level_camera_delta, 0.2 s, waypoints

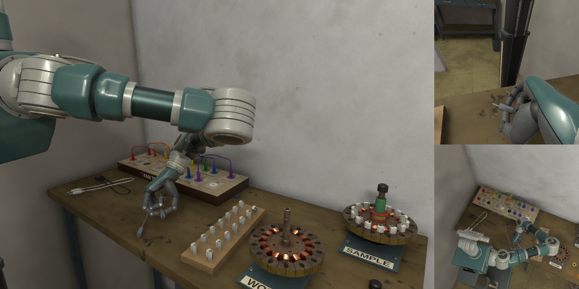R -163 394 660, 15 86 -48, -95 0 -30, 2, tips 17 34 106, 19 57 108, 6 44 67, -10 42 59, -22 41 54. Base. Camera 439, -1 28 96, 100 3 0

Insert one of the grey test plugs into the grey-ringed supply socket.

R491478522510505499499t501505498i501496498m500500497r500501497l500501498 B500500500
